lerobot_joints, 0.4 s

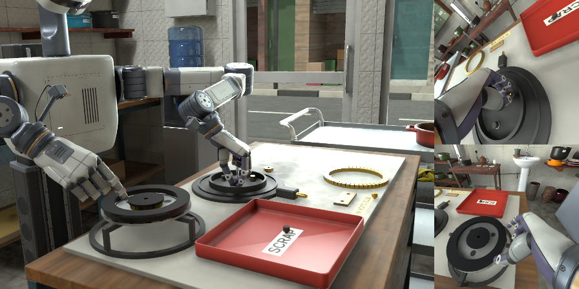R joints 100 72 -102 127 74 -39 72, 489 -158 133, -4 58 -82, 100 7 0, 54, tips 15 -1 125, 15 94 125, 7 44 74, -10 40 67, -21 39 59. L joints 90 58 -101 132 47 -92 106, 471 242 41, 0 0 -100, -87 -49 0, 0, tips 15 -40 123, 26 -59 126, 5 -47 121, -10 -43 56, -22 -41 51. Torso joints 646. Base. Camera 1190 -592 406, -66 71 -23, 73 68 -3
{"right_j1.pos": 99.8, "right_j2.pos": 71.5, "right_j3.pos": -101.5, "right_j4.pos": 127.2, "right_j5.pos": 74.4, "right_j6.pos": -39.3, "right_j7.pos": 72.0, "right_grip.pos": 57, "right_thumb_x.pos": 15.3, "right_thumb_y.pos": -0.5, "right_thumb_z.pos": 124.7, "right_index_x.pos": 15.3, "right_index_y.pos": 94.0, "right_index_z.pos": 125.3, "right_middle_x.pos": 6.6, "right_middle_y.pos": 43.6, "right_middle_z.pos": 73.6, "right_ring_x.pos": -9.7, "right_ring_y.pos": 40.2, "right_ring_z.pos": 66.6, "right_little_x.pos": -21.2, "right_little_y.pos": 38.7, "right_little_z.pos": 59.3, "left_j1.pos": 90.0, "left_j2.pos": 57.8, "left_j3.pos": -100.6, "left_j4.pos": 131.7, "left_j5.pos": 47.1, "left_j6.pos": -92.1, "left_j7.pos": 105.9, "left_grip.pos": 0, "left_thumb_x.pos": 14.9, "left_thumb_y.pos": -39.7, "left_thumb_z.pos": 123.4, "left_index_x.pos": 25.7, "left_index_y.pos": -59.1, "left_index_z.pos": 126.0, "left_middle_x.pos": 5.5, "left_middle_y.pos": -47.2, "left_middle_z.pos": 120.6, "left_ring_x.pos": -10.1, "left_ring_y.pos": -43.2, "left_ring_z.pos": 55.9, "left_little_x.pos": -21.8, "left_little_y.pos": -41.4, "left_little_z.pos": 51.2, "t1.pos": 645.8, "forward.pos": 0.0, "left.pos": 0.0, "turn_left.pos": 0.0}

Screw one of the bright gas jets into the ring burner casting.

{"right_j1.pos": 99.7, "right_j2.pos": 71.4, "right_j3.pos": -101.6, "right_j4.pos": 127.0, "right_j5.pos": 74.4, "right_j6.pos": -39.2, "right_j7.pos": 72.0, "right_grip.pos": 57, "right_thumb_x.pos": 14.8, "right_thumb_y.pos": -0.7, "right_thumb_z.pos": 124.5, "right_index_x.pos": 15.2, "right_index_y.pos": 94.7, "right_index_z.pos": 125.5, "right_middle_x.pos": 6.6, "right_middle_y.pos": 43.6, "right_middle_z.pos": 73.8, "right_ring_x.pos": -9.8, "right_ring_y.pos": 41.0, "right_ring_z.pos": 66.1, "right_little_x.pos": -21.0, "right_little_y.pos": 38.7, "right_little_z.pos": 59.2, "left_j1.pos": 89.8, "left_j2.pos": 57.7, "left_j3.pos": -100.6, "left_j4.pos": 131.4, "left_j5.pos": 46.8, "left_j6.pos": -91.8, "left_j7.pos": 105.9, "left_grip.pos": 13, "left_thumb_x.pos": 14.7, "left_thumb_y.pos": -31.8, "left_thumb_z.pos": 123.6, "left_index_x.pos": 25.3, "left_index_y.pos": -64.6, "left_index_z.pos": 125.8, "left_middle_x.pos": 5.0, "left_middle_y.pos": -59.7, "left_middle_z.pos": 123.9, "left_ring_x.pos": -10.1, "left_ring_y.pos": -42.9, "left_ring_z.pos": 56.7, "left_little_x.pos": -21.1, "left_little_y.pos": -40.6, "left_little_z.pos": 52.1, "t1.pos": 646.0, "forward.pos": 0.0, "left.pos": 0.0, "turn_left.pos": 0.0}
